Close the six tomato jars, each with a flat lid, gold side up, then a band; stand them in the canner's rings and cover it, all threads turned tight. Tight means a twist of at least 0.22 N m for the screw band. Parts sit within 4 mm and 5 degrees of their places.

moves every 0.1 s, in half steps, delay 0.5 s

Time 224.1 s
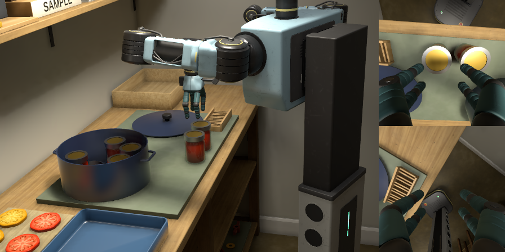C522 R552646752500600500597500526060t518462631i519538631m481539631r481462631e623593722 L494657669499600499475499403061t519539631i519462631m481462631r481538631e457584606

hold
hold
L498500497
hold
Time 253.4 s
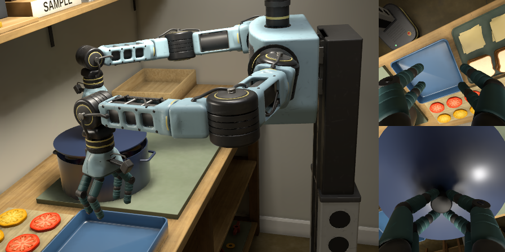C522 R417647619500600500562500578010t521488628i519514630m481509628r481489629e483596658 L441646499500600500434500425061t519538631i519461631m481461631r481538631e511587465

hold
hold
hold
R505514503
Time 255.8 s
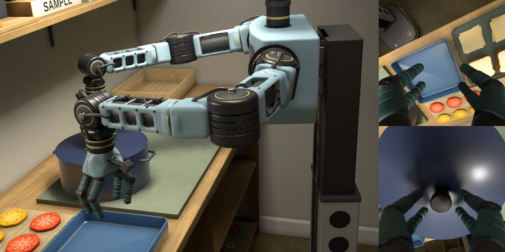C522 R418654619500600500562500578080t519450631i519547632m481546632r481453632e484599659 L441646499500600500434500425061t519538631i519461631m481461631r481538631e511587465

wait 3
R504480505
R505448506
R514420524
R532406554
R551424587
R568458617
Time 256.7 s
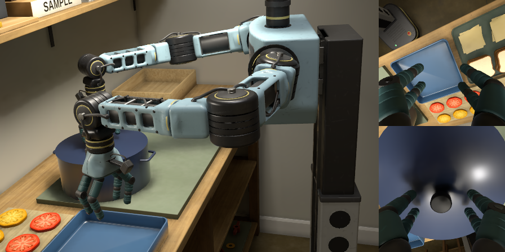C522 R418654619500600500562500578085t518449631i519551631m481550631r481449631e484599659 L441646499500600500434500425061t519538631i519461631m481461631r481538631e511587465

R578492637
R584510645
R586518647
R586518647
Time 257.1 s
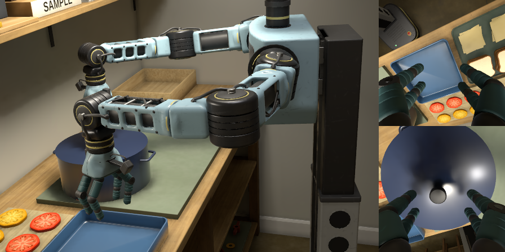C522 R421640625499600500562500578085t518449631i519551631m481550631r481449631e486594668 L441646499500600500434500425061t519538631i519461631m481461631r481538631e511587465

R586520647
R586520647
R586520647
R586520647
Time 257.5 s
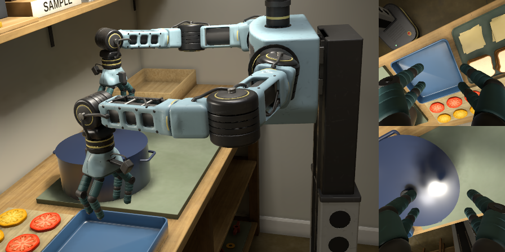C522 R432640645499600500562501578085t518449631i519551631m481550631r481449631e498596689 L441646499500600500434500425061t519538631i519461631m481461631r481538631e511587465

R578516634
R565514611
R547510578
R526506543
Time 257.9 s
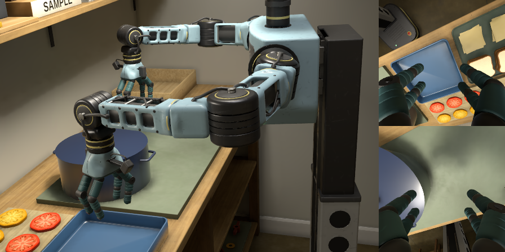C522 R445643668499600500562501578085t518449631i519551631m481550631r481449631e516596704 L441646499500600500434500425061t519538631i519461631m481461631r481538631e510587465

R512502518
hold
hold
hold
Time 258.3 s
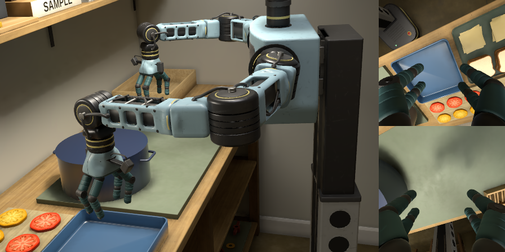C522 R457646689499600500562501578085t518449631i519551631m481550631r481449631e532594711 L441646499500600500434500425061t519538631i519461631m481461631r481538631e510587465

hold
hold
hold
hold
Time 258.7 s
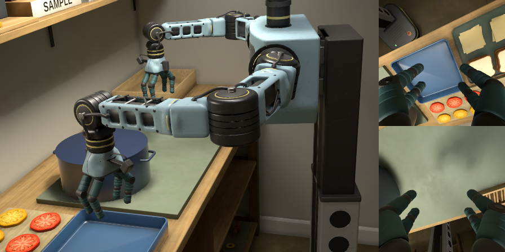C522 R459646693500600500562500578085t518449631i519551631m481550631r481449631e534594712 L441646499500600500434500425061t519538631i519461631m481461631r481538631e510587465

hold
hold
hold
hold
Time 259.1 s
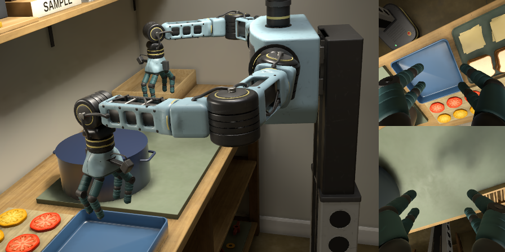C522 R459646693500600500562500578085t518449631i519551631m481550631r481449631e534594712 L441646499500600500434500425061t519538631i519461631m481461631r481538631e510587465

hold
hold
hold
hold
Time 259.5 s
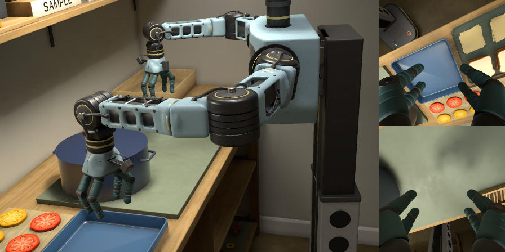C522 R459646693500600500562500578085t518449631i519551631m481550631r481449631e534594712 L441646499500600500434500425061t519538631i519461631m481461631r481538631e510587465

done
